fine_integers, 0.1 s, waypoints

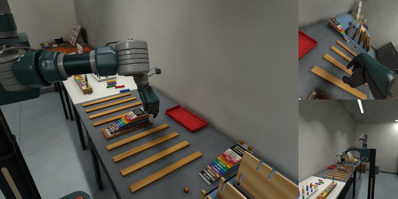R 521 -194 127, 0 -1 -100, -2 -100 1, 14, tips 15 27 125, 15 67 126, 7 43 75, -10 40 66, -21 39 60. Base. Camera 119 -808 598, 47 75 -47, 85 -53 0
52114,-19374,12682,31357,-257,-62,1374,1491,2664,12458,1533,6737,12571,658,4337,7465,-1004,3989,6585,-2137,3876,5963,0,0,0

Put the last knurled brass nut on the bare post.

50269,-27007,12759,31322,-267,-79,1369,1470,2644,12458,1437,6715,12570,654,4322,7458,-1017,4082,6491,-2109,3871,5963,-7,69,3
